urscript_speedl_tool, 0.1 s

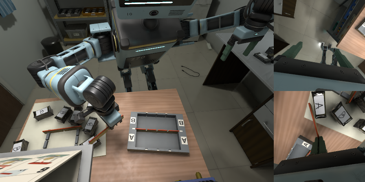R -108 501 251, -1 100 0, -70 0 71, 2. L 431 347 507, 0 100 0, -96 0 -29, 110. Base. Camera 595, 0 76 65, 100 0 0

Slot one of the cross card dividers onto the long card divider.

speedl(in_tool([-0.148, -0.149, 0.001, 0.02, -0.02, -0.74]), a=5) # right
rq_move(255) # right
speedl(in_tool([0.000, 0.000, 0.000, 0.00, 0.00, 0.00]), a=5) # left
rq_move(0) # left
set_base([0.000, 0.000, 0.00])
